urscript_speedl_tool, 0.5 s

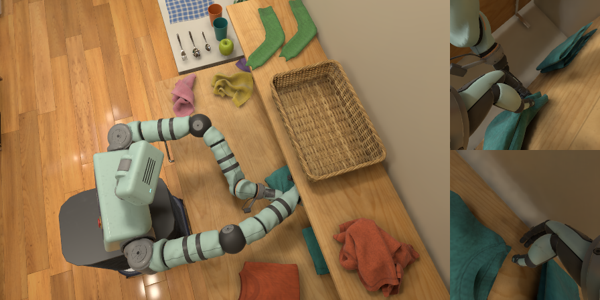R 317 1272 323, 2 100 1, 96 -2 28, 28, tips 13 19 105, 18 60 105, 3 60 105. L 197 1290 300, 56 83 -7, -82 56 8, 1, tips 13 -32 104, 18 -45 106, 3 -45 106. Base. Camera 2130, -3 93 38, 100 4 0

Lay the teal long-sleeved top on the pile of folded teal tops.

speedl(in_tool([-0.026, 0.009, 0.050, 0.00, 0.00, 0.00]), a=5) # right
rq_move(166) # right
set_thumb([0.000, 0.000, 0.000]) # right
set_index([0.000, 0.000, 0.000]) # right
set_middle([0.000, 0.000, 0.000]) # right
speedl(in_tool([0.000, 0.000, 0.000, 0.00, 0.00, 0.00]), a=5) # left
rq_move(255) # left
set_thumb([0.000, 0.000, 0.000]) # left
set_index([0.000, 0.000, 0.000]) # left
set_middle([0.000, 0.000, 0.000]) # left
set_base([0.000, 0.000, 0.000])
